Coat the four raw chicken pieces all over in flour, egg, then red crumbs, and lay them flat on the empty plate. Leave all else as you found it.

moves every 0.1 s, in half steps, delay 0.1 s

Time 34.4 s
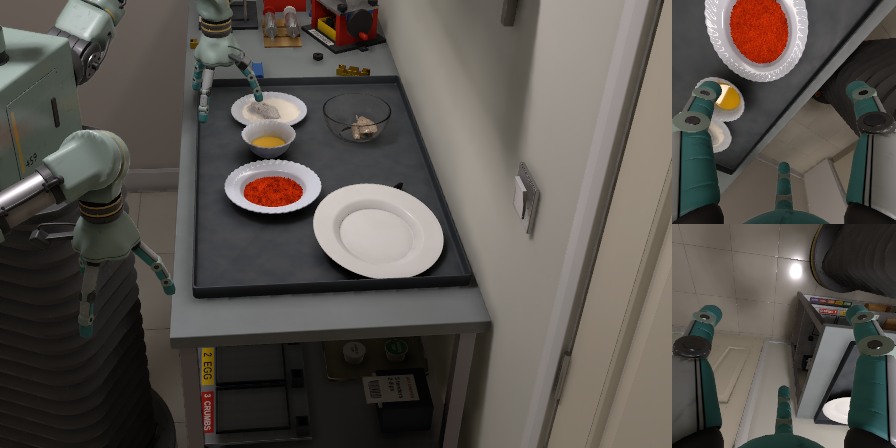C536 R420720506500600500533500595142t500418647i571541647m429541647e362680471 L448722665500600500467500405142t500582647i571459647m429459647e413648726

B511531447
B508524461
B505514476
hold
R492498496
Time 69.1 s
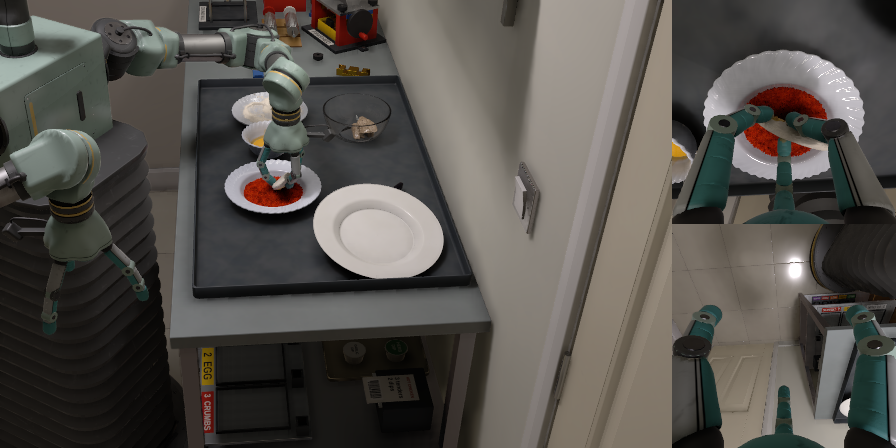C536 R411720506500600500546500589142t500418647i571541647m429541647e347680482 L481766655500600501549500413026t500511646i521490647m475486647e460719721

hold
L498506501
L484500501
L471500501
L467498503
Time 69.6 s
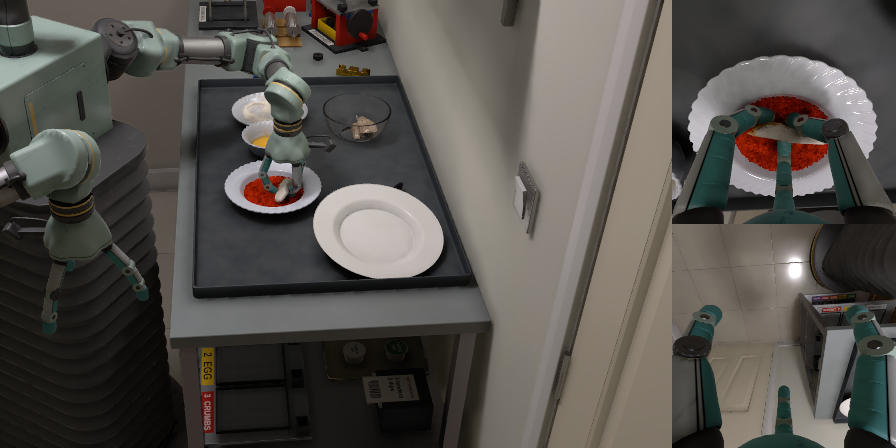C536 R411720506500600500546500589142t500418647i571541647m429541647e347680482 L481771655500600500549500413024t500511646i519490646m476486647e460721721

L469498502
L479498501t500505501i502498500m501501499
Lt500518502i509494501m495498500
Lt500525501i514491501m492496500
Lt500521499m492495500
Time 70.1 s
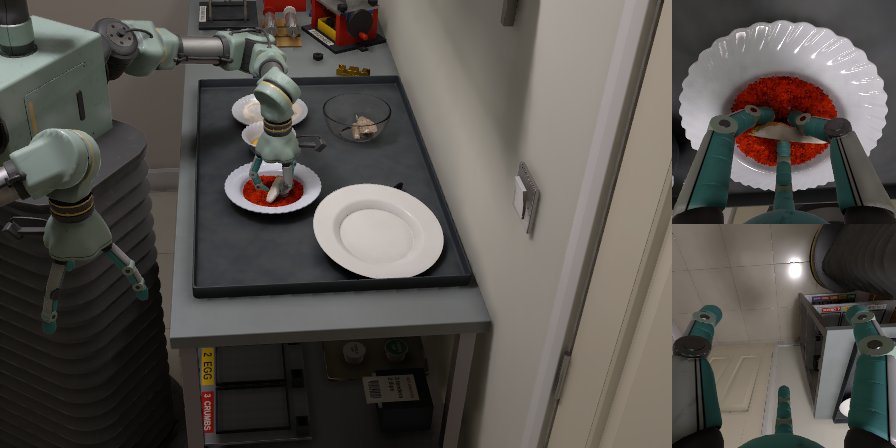C536 R411720506500600500546500589142t500418647i571541647m429541647e347680482 L476771655501600500549500413030t500518647i521489646m475485646e459721722

Lt500511499
hold
Lm499500500
hold
hold
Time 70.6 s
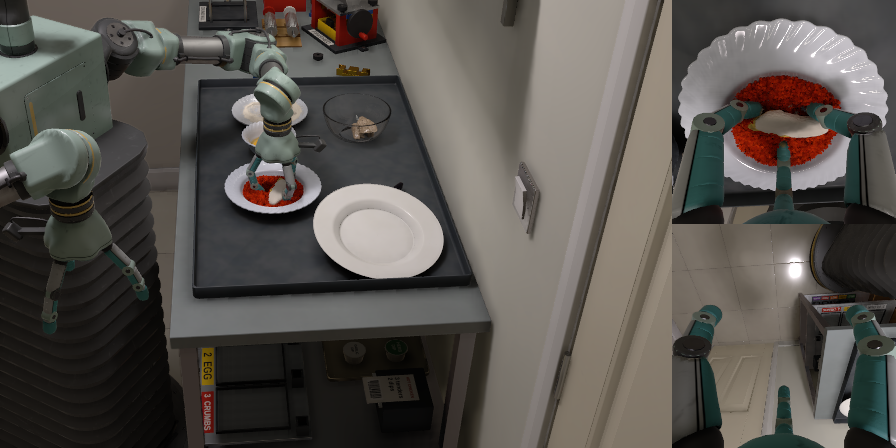C536 R411720506500600500546500589142t500418647i571541647m429541647e347680482 L476771655501600500549500413059t500538647i532482647m467481646e459721722

hold
hold
L499498503
hold
hold
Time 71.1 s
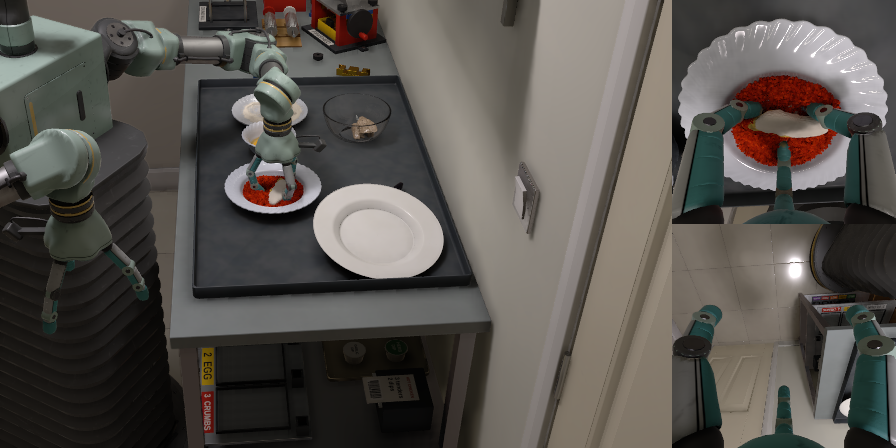C536 R411720506500600500546500589142t500418647i571541647m429541647e347680482 L476771655501600500549500413059t500538647i532482647m467481646e459721722

hold
hold
hold
L498496501
L496488501
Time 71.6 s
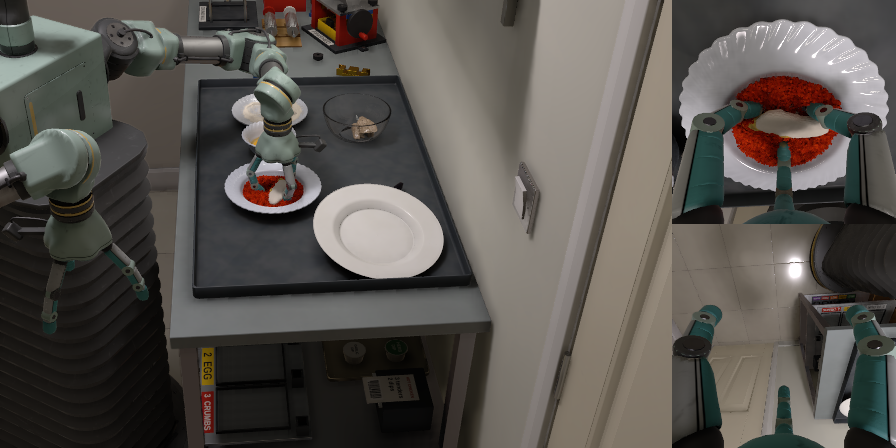C536 R411720506500600500546500589142t500418647i571541647m429541647e347680482 L476771655501600500549500413059t500538647i532482647m467481646e458721722

L492474501
L475452500
L460436501
L454436501
L459450503
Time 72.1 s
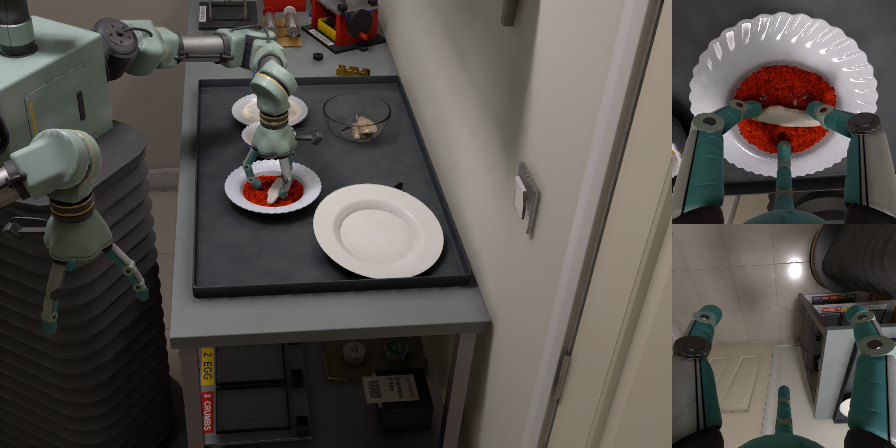C536 R411720506500600500546500589142t500418647i571541647m429541647e347680482 L474766655501600500549500413059t500538647i532482647m467481646e459718723

L473472501
L485486501
hold
hold
hold
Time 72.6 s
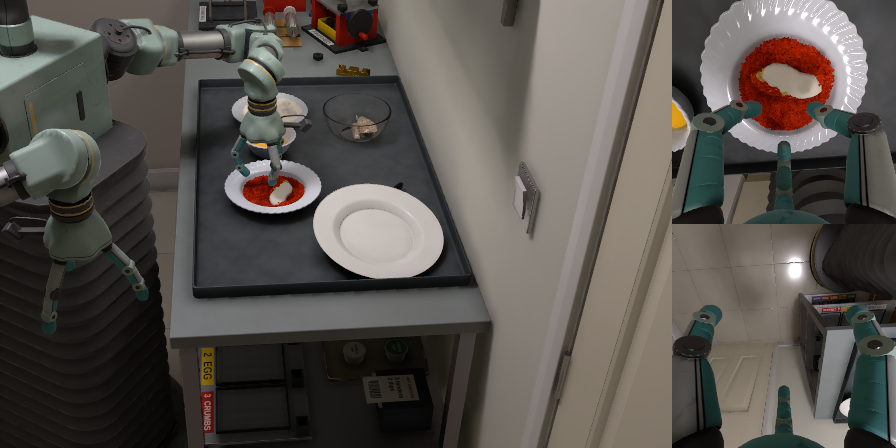C536 R411720506500600500546500589142t500418647i571541647m429541647e347680482 L468760655501600500549500413059t500538647i532482647m467481646e460716723

hold
hold
hold
hold
hold
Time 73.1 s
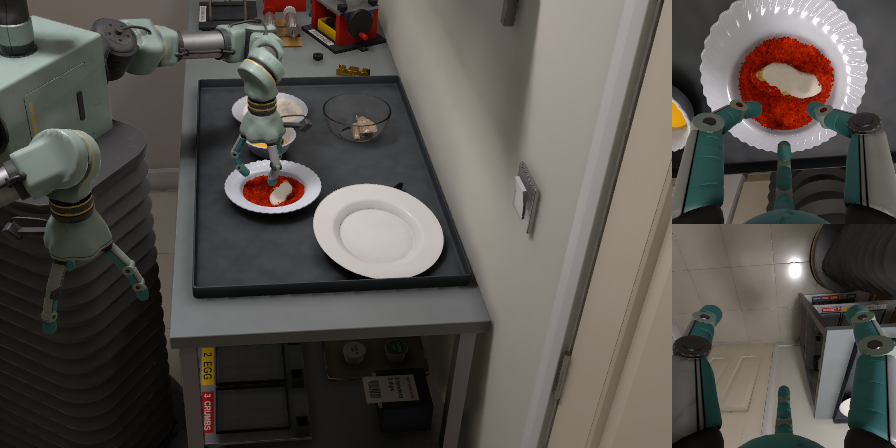C536 R411720506500600500546500589142t500418647i571541647m429541647e347680482 L468760655501600500549500413059t500538647i532482647m467481646e460716723

hold
hold
hold
hold
hold
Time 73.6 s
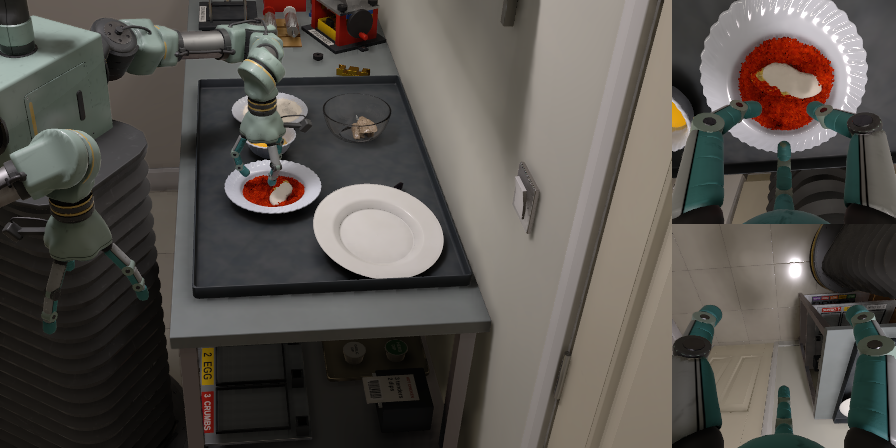C536 R411720506500600500546500589142t500418647i571541647m429541647e347680482 L468760655501600500549500413059t500538647i532482647m467481646e460716723

hold
hold
hold
hold
L513502500499506498500t500503500i503498500m497498500
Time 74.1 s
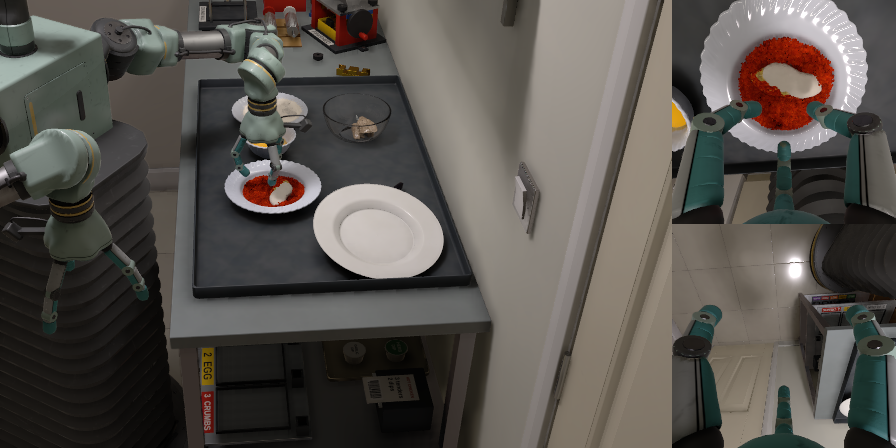C536 R411720506500600500546500589142t500418647i571541647m429541647e347680482 L468760655501600500549500413059t500538647i532482647m467481646e460716723

L529508499499512498500
L552520497497518499500
L566528495497522499500
L558536495497518499500
L537540496499514498500
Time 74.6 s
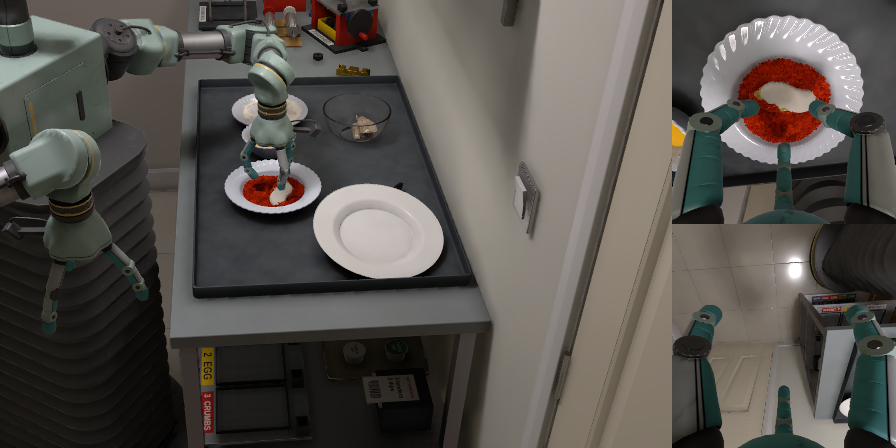C536 R411720506500600500546500589142t500418647i571541647m429541647e347680482 L475762654501600499542499409065t500540647i535480647m465480646e460716722

L516538499
L504530501t500496500i496502500m503502500
L500518500t500488500i489506500m510506500
L498510501t500488500i489506500m510506500
L498506501t500488500i489506500m510506500
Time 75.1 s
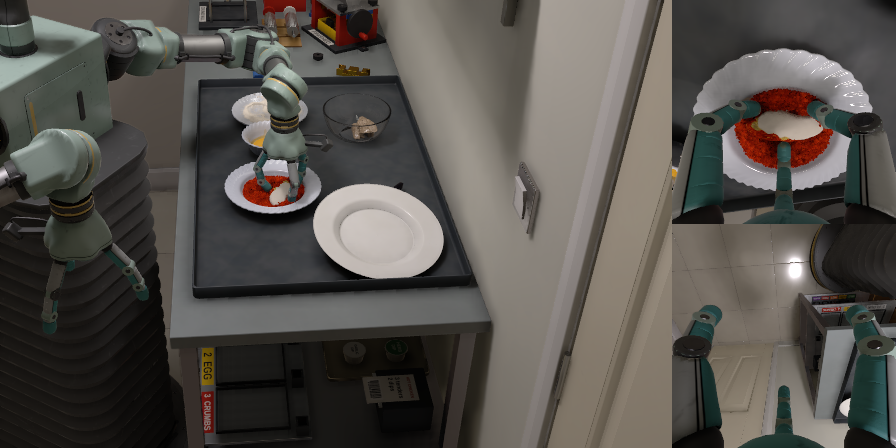C536 R411720506500600500546500589142t500418647i571541647m429541647e347680482 L480769654501600499536499407057t500536647i532482647m468481647e460719722

L498504501t500489500i489506500m511506500
L498506501t500495500i494503499m511506500
L498506501t500494500i493504499m502501500
L498506501t500495498i493504497m506503497
L498506501i492504497
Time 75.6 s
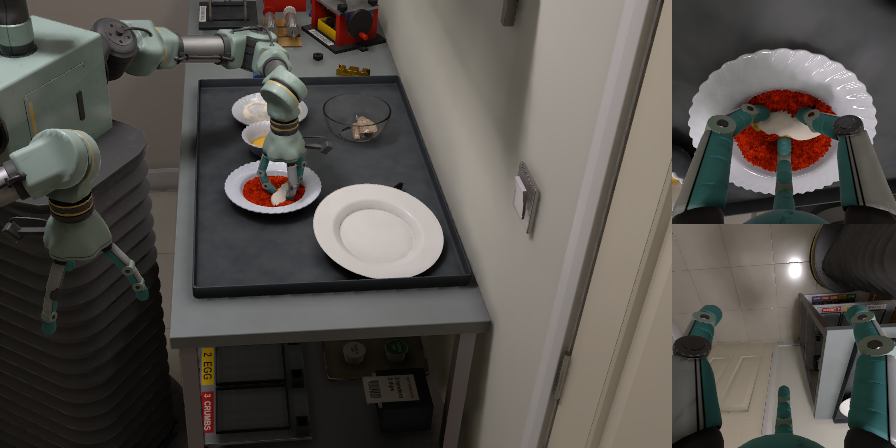C536 R411720506500600500546500589142t500418647i571541647m429541647e347680482 L480771654502600499536498407036t500524647i523487648m475486648e460720722

L498506501t500495498m508504497
hold
Lt500496499
hold
hold
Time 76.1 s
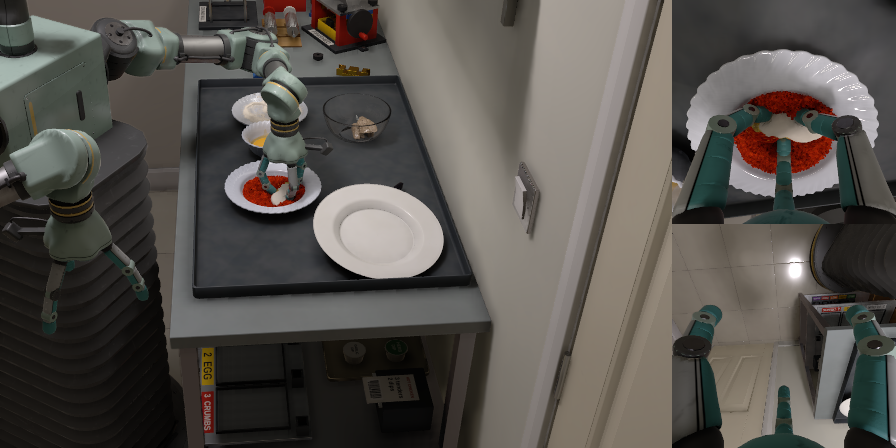C536 R411720506500600500546500589142t500418647i571541647m429541647e347680482 L480771654502600499536498407033t500522647i521489647m476486647e460720722

L498500501
L496484501
L497464503
L494432508
L492406522
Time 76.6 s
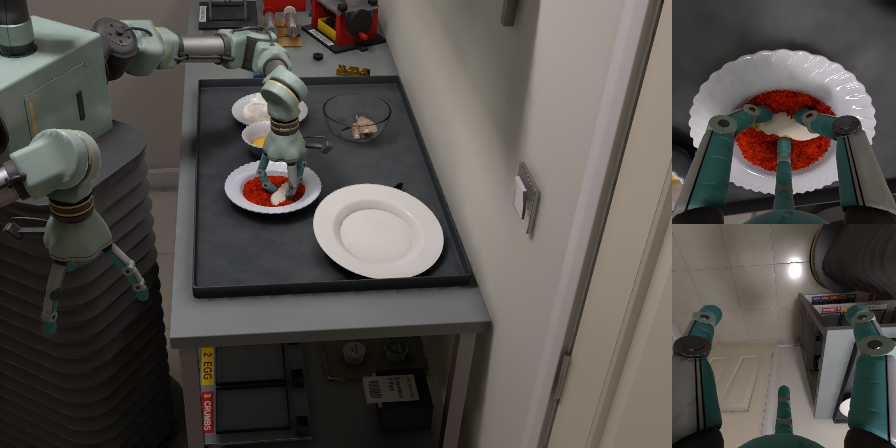C536 R411720506500600500546500589142t500418647i571541647m429541647e347680482 L480769654502600499536498407032t500521647i521489647m476486647e460719722

L484408554503498501500
L477428590504496501500m501501500
L474458599504496501500t500501500i502499501m498499501
L482478572t500499500i499500500m501501500
L489492537
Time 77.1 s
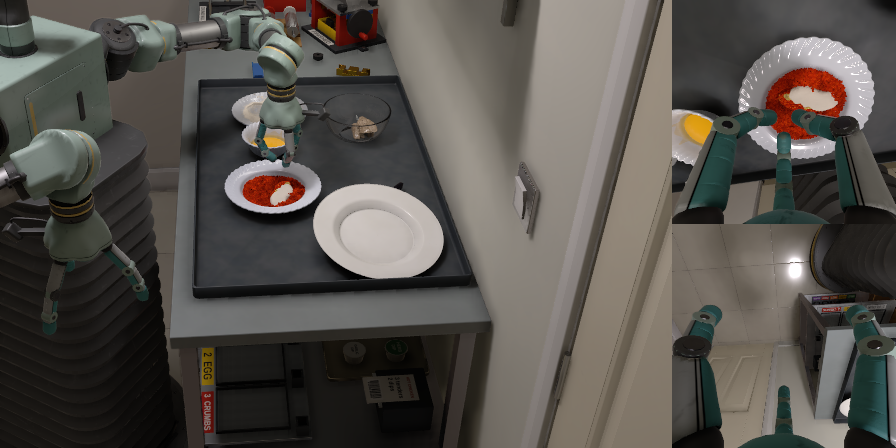C536 R411720506500600500546500589142t500418647i571541647m429541647e347680482 L478755665502600501538500407022t500519646i516491645m482489645e455708730

hold
Lt500501501i502499501m498499501
Lt500501500i501500500m500500501
Lt500499500i499501500m502501500
Lt500501500i502499501m499500500
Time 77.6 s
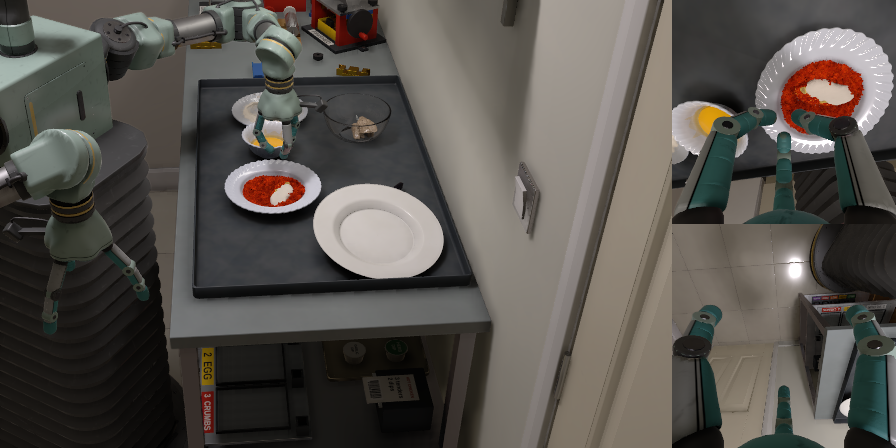C536 R411720506500600500546500589142t500418647i571541647m429541647e347680482 L477754669501600501538501407023t500519646i516491646m482489646e452706734

Lt500498500i498501500m502501499
R498498501 Lt500501501i501499501m500500501
Lm501500501
hold
Lt500501500
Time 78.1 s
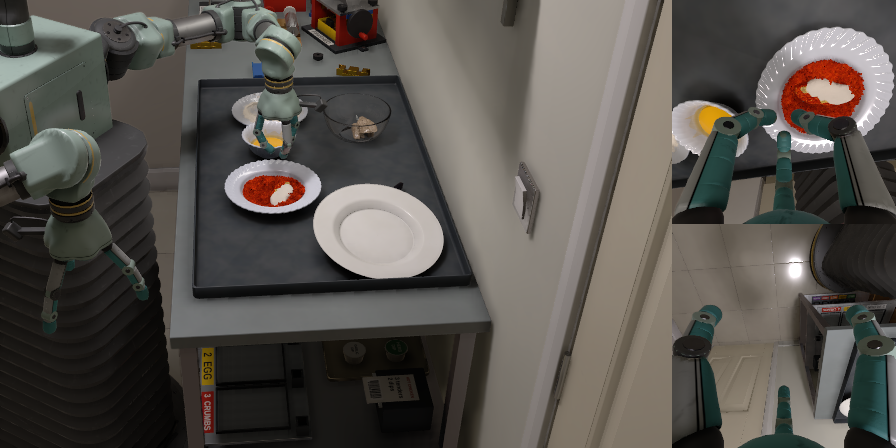C536 R411720506500600500546500589142t500418647i571541647m429541647e347680482 L477754670501600501538501408022t500518647i516490646m483490647e452706734

hold
hold
L497500499500496500500t500502500i502499500m498499500
L498502494500492500500t500511500i509495500m491495500
L499504490500482500500t500519500i516491500m484491500
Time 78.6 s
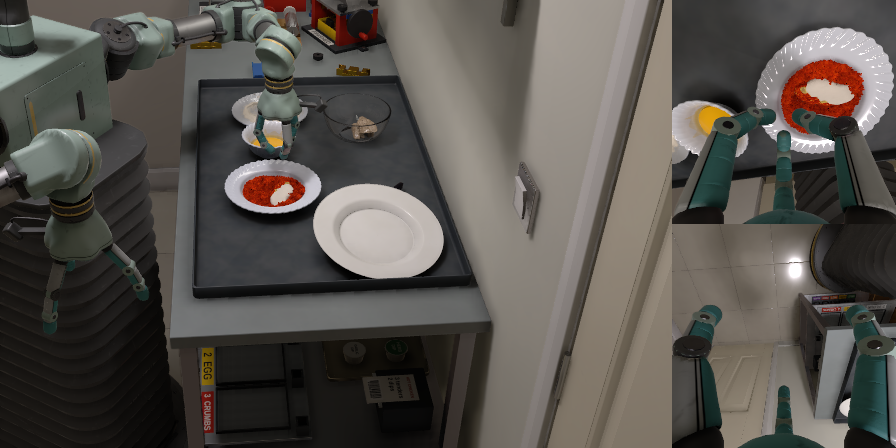C536 R411720506500600500546500589142t500418647i571541647m429541647e347680482 L477754669501600501538501408023t500520647i517490647m483490647e452706734

L497506486500476500500t500517500i516491500m485491500
L498508482500470500500
L496510480498468501500m495497500
L497512480498468501500
L498512482500468500500
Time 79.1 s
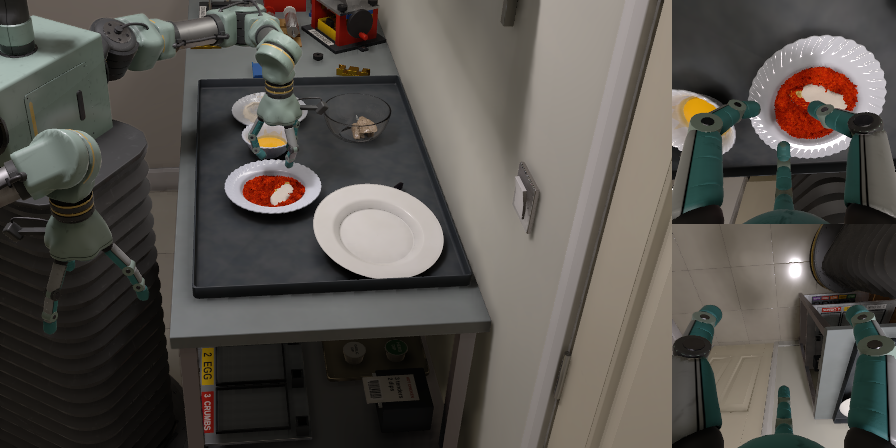C536 R411720506500600500546500589142t500418647i571541647m429541647e347680482 L477756666501600501552501415062t500539647i534480647m466480647e454709732

L498510482500468500500
L498510482500468500500
L497510480499466498500
L497510480499466498500
L496510480500466500500
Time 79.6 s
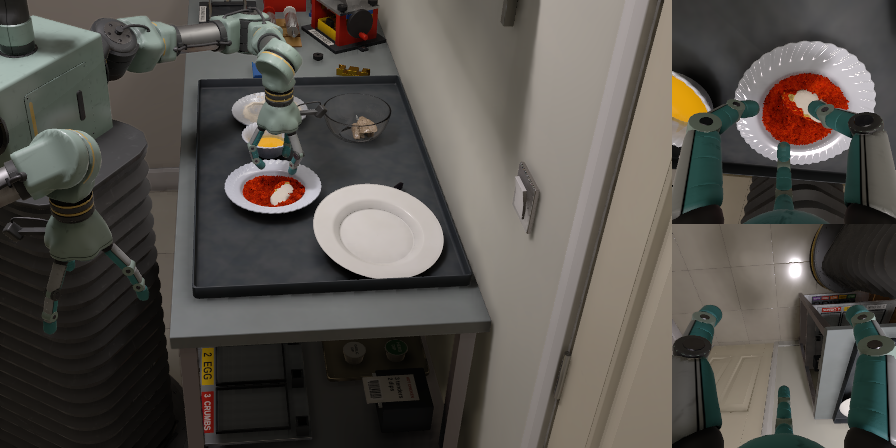C536 R411720506500600500546500589142t500418647i571541647m429541647e347680482 L477759663500600501570500429063t500539647i535480647m466480647e456712728

L496510482498468501500
L498512482498468501500
L498512482498468501500
L497512480500468500500
L497510480500468500500
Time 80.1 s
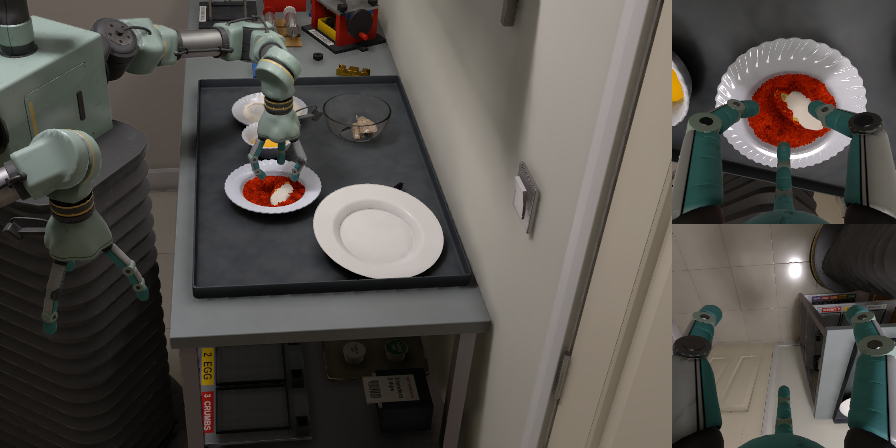C536 R411720506500600500546500589142t500418647i571541647m429541647e347680482 L476761659500600500585500447063t500539647i535480647m466480647e458716725

L497510480500468500500
L498510482500468500500
L499512484499470498500
L497516486499474498500
L497526491500480500500e503514491
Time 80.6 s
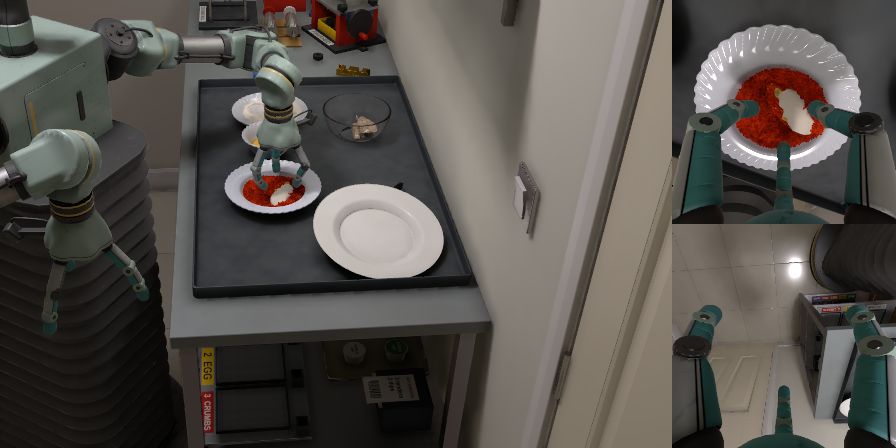C536 R411720506500600500546500589142t500418647i571541647m429541647e347680482 L476764655500600500594500467063t500539647i535480647m466480647e460720721

L496534495e499514496
L497536497
L497530499t500495500i496502500m504503500
L498520501t500487500i490506500m511506500
Lt500487500i490506500m511506500
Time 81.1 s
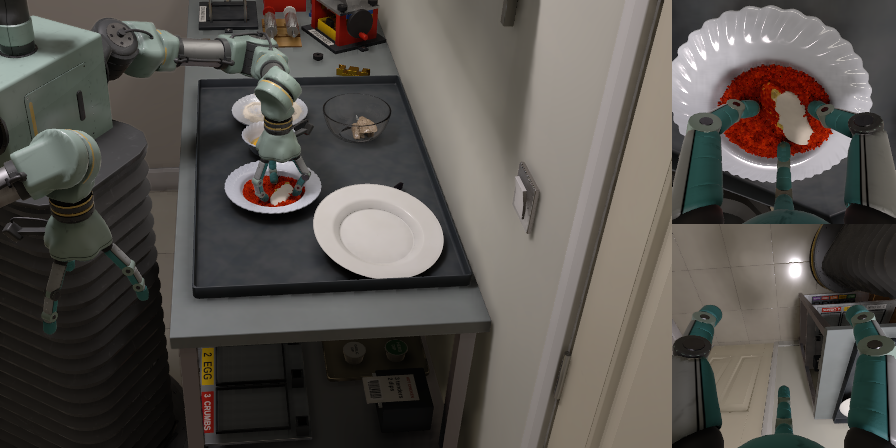C536 R411720506500600500546500589142t500418647i571541647m429541647e347680482 L476770653500600500597500475062t500539647i534480647m466480647e460723720

Lt500487500i490506500m511506500
Lt500499499i489506499m505504499
Li494504499m506504499
Lt500494498i497503498m504503498
Lt500489498i497503498m506504498
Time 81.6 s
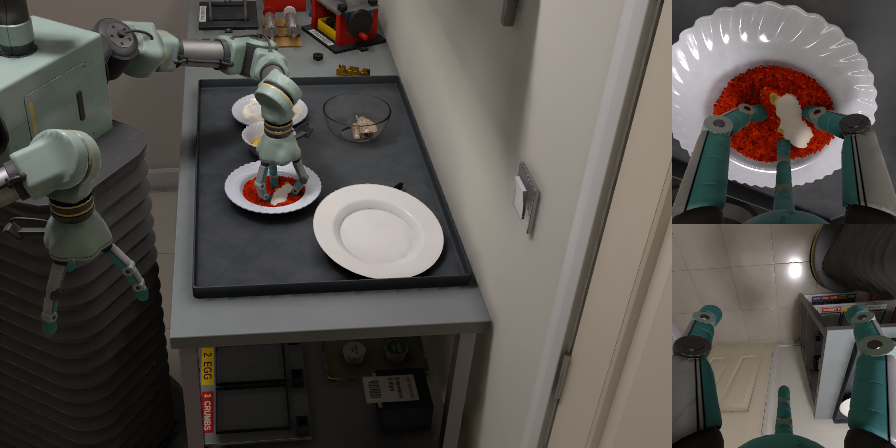C536 R411720506500600500546500589142t500418647i571541647m429541647e347680482 L476771653500600500597500475043t500533648i524485648m475486647e459723720

Lm505503498
hold
hold
L498500501
hold
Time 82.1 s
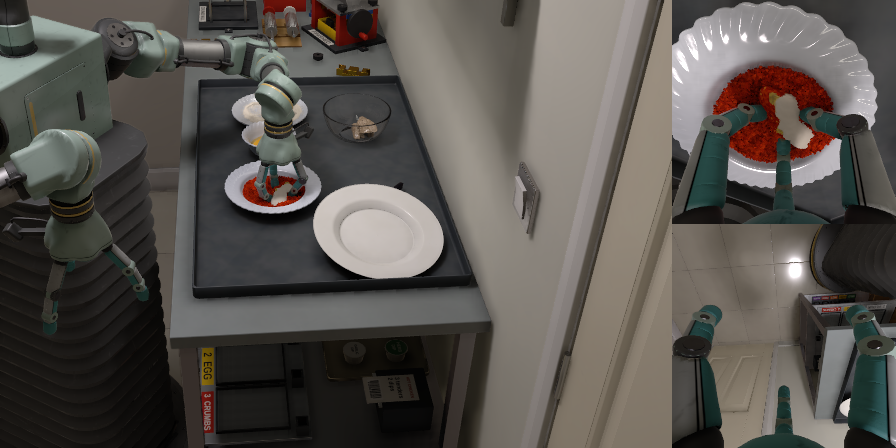C536 R411720506500600500546500589142t500418647i571541647m429541647e347680482 L476771653500600500597500475039t500528647i525485647m477486647e459723720

hold
hold
hold
hold
hold
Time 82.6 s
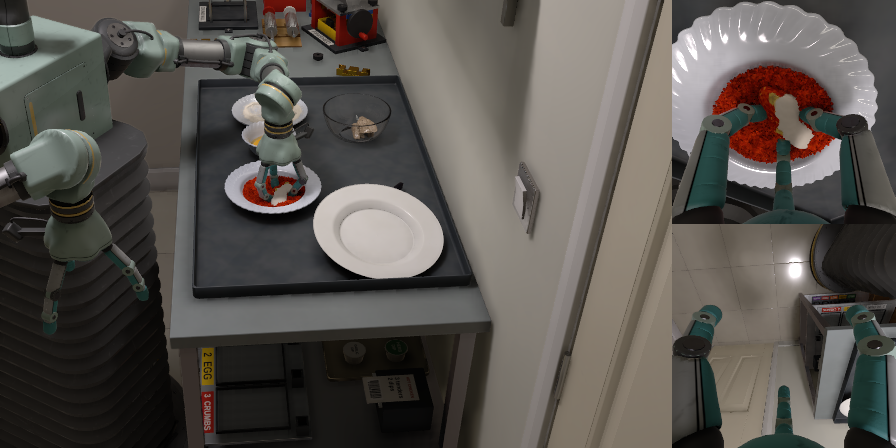C536 R411720506500600500546500589142t500418647i571541647m429541647e347680482 L476772653500600500597500475039t500527647i525485647m477486647e459723720

hold
hold
hold
hold
hold
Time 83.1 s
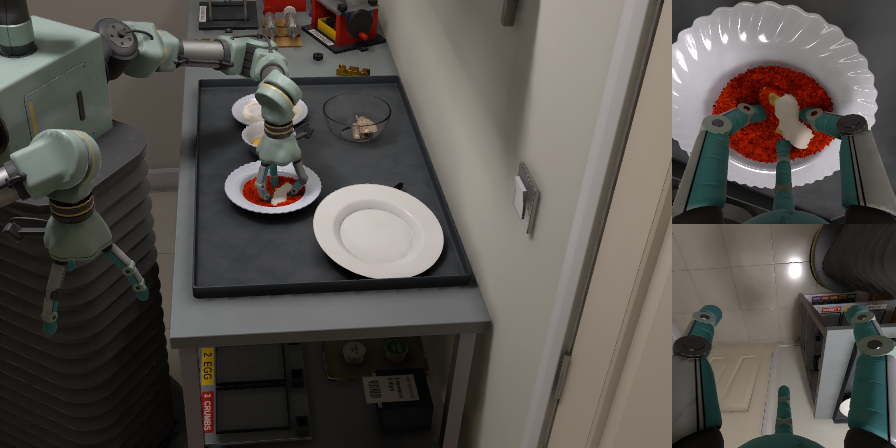C536 R411720506500600500546500589142t500418647i571541647m429541647e347680482 L476772653500600500597500475039t500527647i525485647m477486647e459723720

hold
hold
hold
hold
hold
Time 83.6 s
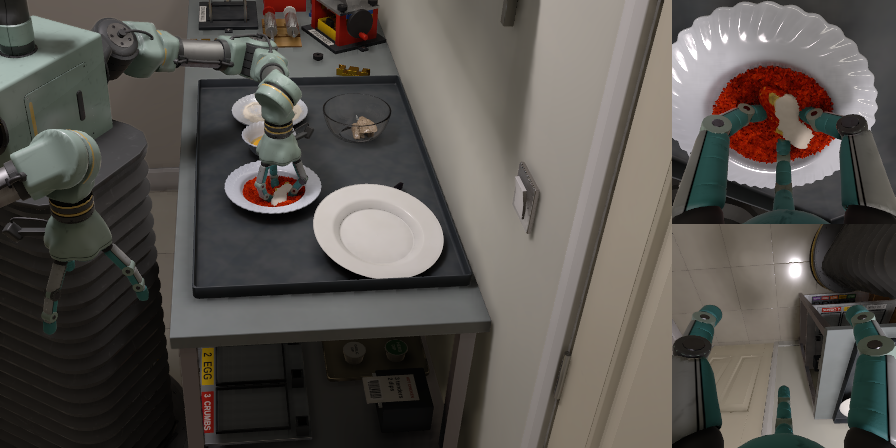C536 R411720506500600500546500589142t500418647i571541647m429541647e347680482 L476772653500600500597500475039t500527647i525485647m477486647e459723720

hold
hold
hold
hold
hold
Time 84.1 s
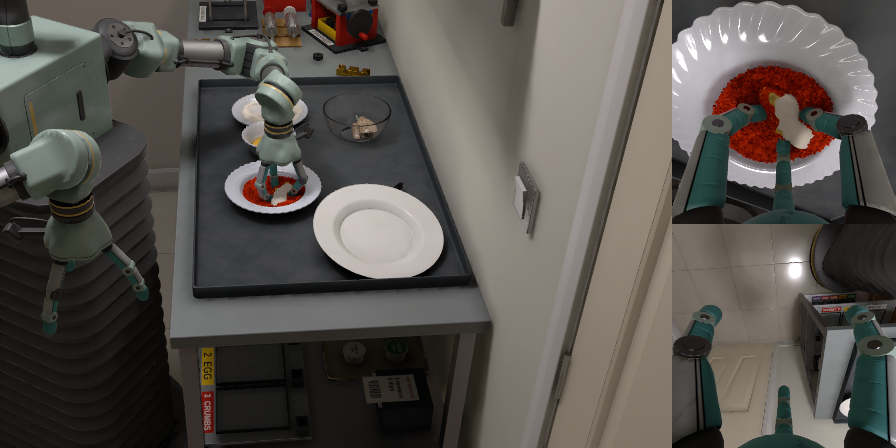C536 R411720506500600500546500589142t500418647i571541647m429541647e347680482 L476772653500600500597500475039t500527647i525485647m477486647e459723720

hold
hold
hold
hold
L496496501
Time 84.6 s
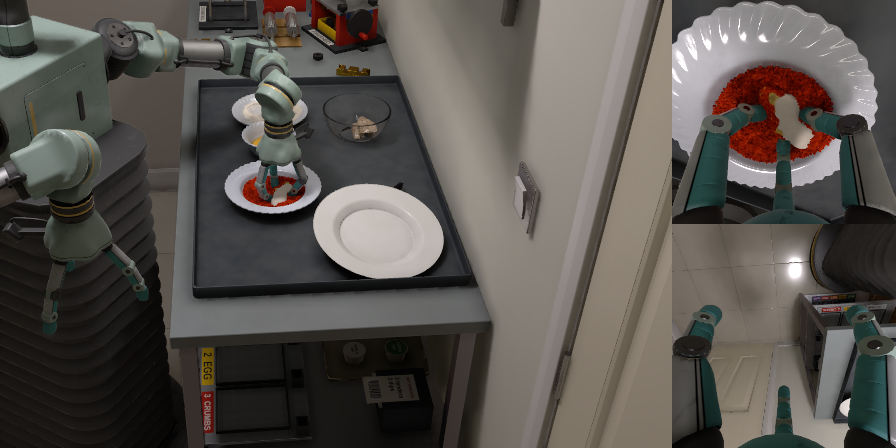C536 R411720506500600500546500589142t500418647i571541647m429541647e347680482 L476772653500600500597500475039t500527647i525485647m477486647e459723720

L496482501
L497462503
L497430509
L496406520499498498500
L491408554502496499500
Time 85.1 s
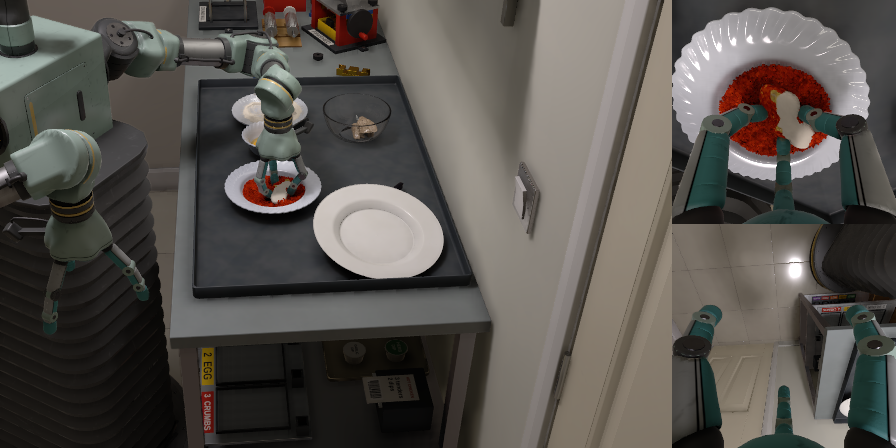C536 R411720506500600500546500589142t500418647i571541647m429541647e347680482 L476767653500600500597500475039t500527647i525485647m477486647e460721720

L485426587504496499500
L481456620504494501500
L479478640504494499500
L478492649506492500500
L476496649506492500500
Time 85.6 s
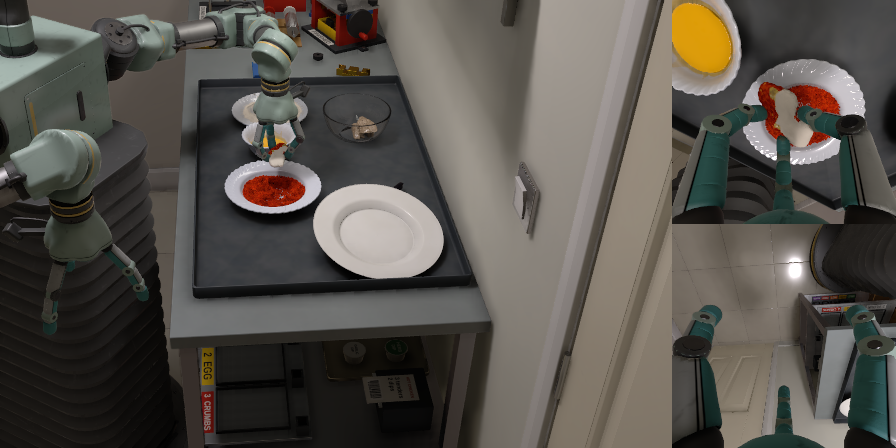C536 R411720506500600500546500589142t500418647i571541647m429541647e347680482 L474754670500600502598500478038t500526647i525485647m478486647e451708735

L476496643508492499500
L479498632506492498500
L483508601
L489524567502496499500
L494546534
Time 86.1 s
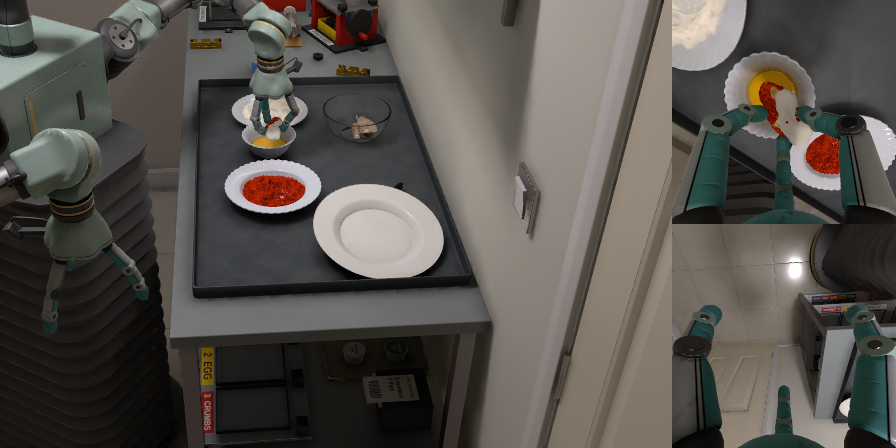C536 R411720506500600500546500589142t500418647i571541647m429541647e347680482 L470755698501600506599500483038t500526647i524485647m478486647e428686750

L496562514
L497560505
L496548501
L498534501
L497526499
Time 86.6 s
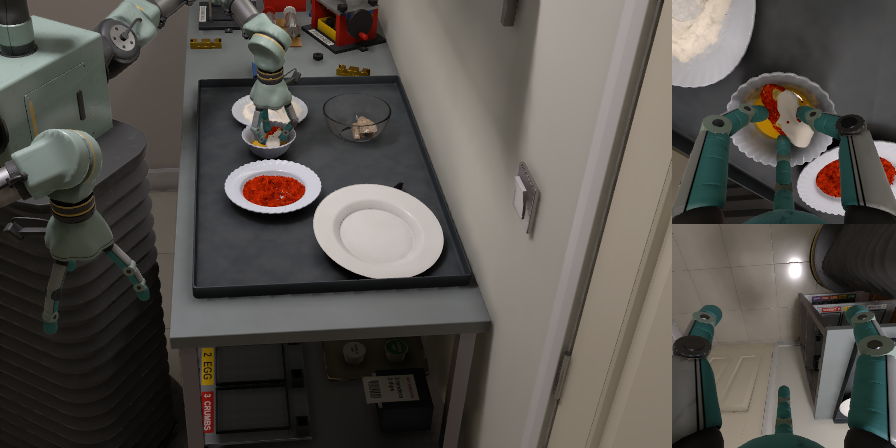C536 R411720506500600500546500589142t500418647i571541647m429541647e347680482 L470765702500600507599501484037t500526647i524485647m478486647e427685751

L497520499
L498514501
hold
hold
hold
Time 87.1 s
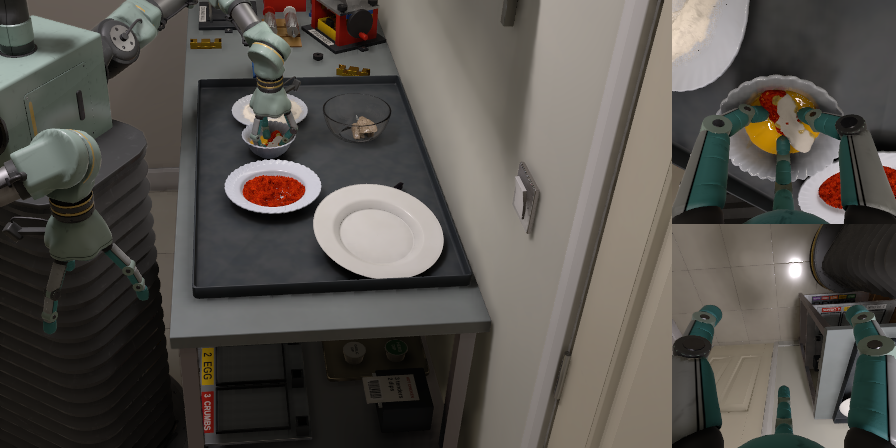C536 R411720506500600500546500589142t500418647i571541647m429541647e347680482 L470769702501600507599501484037t500526647i524485647m478486646e428687750

hold
hold
hold
hold
hold
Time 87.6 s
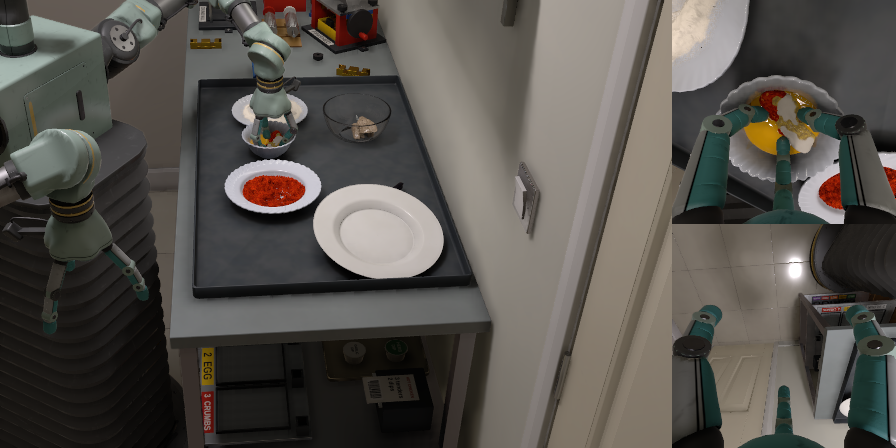C536 R411720506500600500546500589142t500418647i571541647m429541647e347680482 L470770702501600507599500484037t500526647i524485647m478486647e428687750

L498494501
L498486501
L497466499
L497448499
L497426492
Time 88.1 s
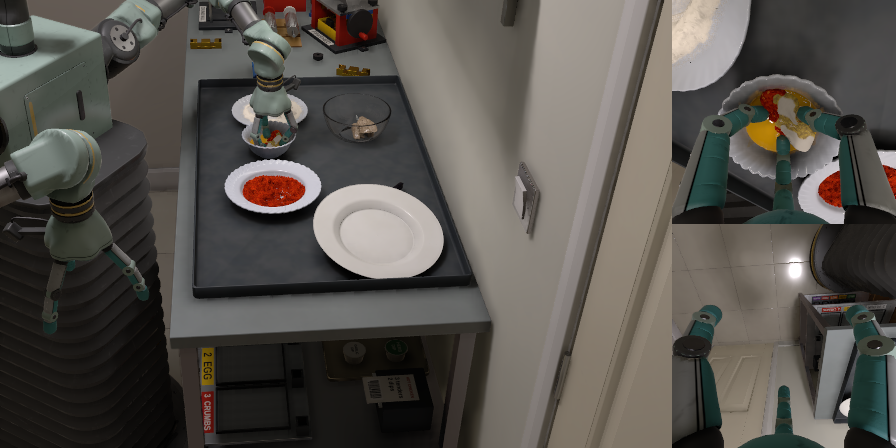C536 R411720506500600500546500589142t500418647i571541647m429541647e347680482 L470768702501600507599501484037t500526647i524485647m478486647e428686750

L495418479
L495430447497498499500i498502499
L492454412496496499500t500498500m502501500
L490478383496494499500t500499501i499500501m501501501
L492492406496494501500i498501501
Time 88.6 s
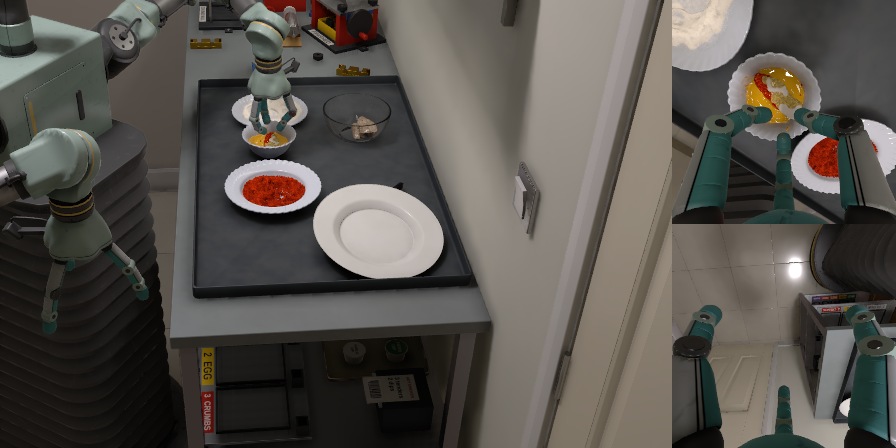C536 R411720506500600500546500589142t500418647i571541647m429541647e347680482 L470755696501600506599500485029t500522646i521488645m481489645e429687750

L494496443i498501501
Lt500498499i499501499m502501499
Lt500500499i498501500m501500500
Lt500501500
Lt500501501m499500501
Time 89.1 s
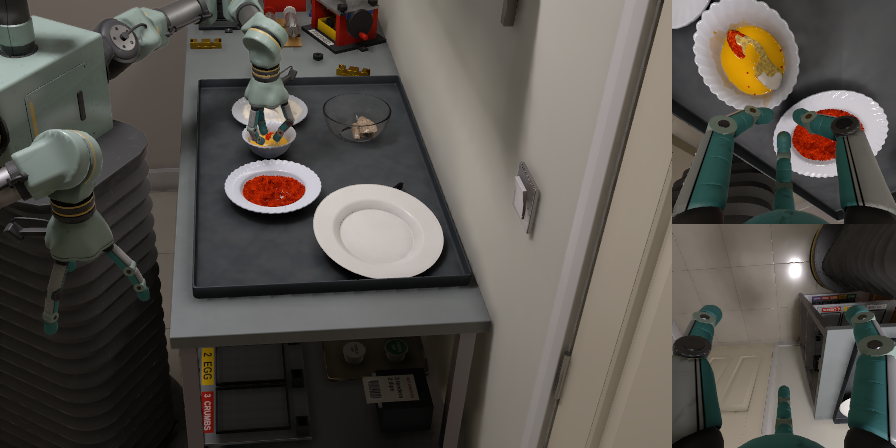C536 R411720506500600500546500589142t500418647i571541647m429541647e347680482 L469754683500600504599500488025t500520646i519489646m482490646e439697745

hold
hold
hold
hold
hold
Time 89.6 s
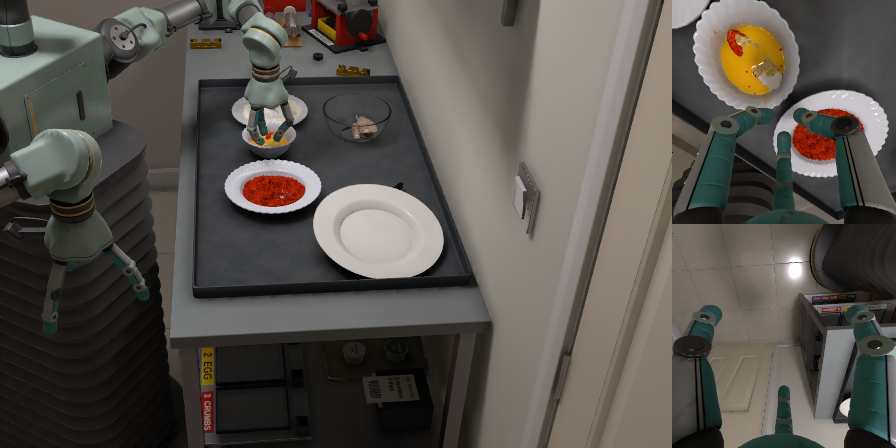C536 R411720506500600500546500589142t500418647i571541647m429541647e347680482 L469754683500600504599500488026t500521647i518490646m481489647e439697745

hold
hold
hold
hold
hold
